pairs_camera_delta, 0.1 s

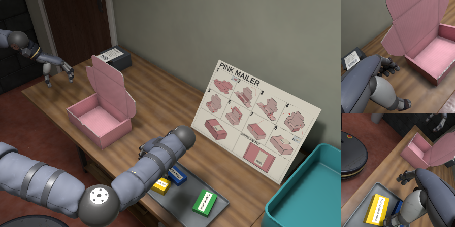R -56 177 1109, 0 74 67, -77 -43 47, 88, tips 15 -5 124, 24 98 126, 6 98 125, -10 40 66, -21 39 60. L -464 -133 1379, 11 87 47, -91 27 -30, 72, tips 15 -4 125, 21 -91 126, 4 -92 125, -12 -92 121, -28 -93 108. Base. Camera 1750, 0 -74 -67

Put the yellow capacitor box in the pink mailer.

R: position x=+16 y=+20 z=-6 rotation rx=+0.0 ry=-8.2 rz=-8.1 grip=-1 thumb thumb_x=+0 thumb_y=+0 thumb_z=+0 index index_x=+0 index_y=+0 index_z=+0 middle middle_x=+0 middle_y=+0 middle_z=+0 ring ring_x=+0 ring_y=+0 ring_z=+0 little little_x=+0 little_y=+0 little_z=+0 | L: position x=+0 y=+0 z=+0 grip=-16 thumb thumb_x=+1 thumb_y=-17 thumb_z=-1 index index_x=-1 index_y=+8 index_z=+0 middle middle_x=+0 middle_y=+5 middle_z=-1 ring ring_x=+0 ring_y=+0 ring_z=+0 little little_x=+1 little_y=+0 little_z=+0 | base forward=+0 left=+0 turn_left=+0.0
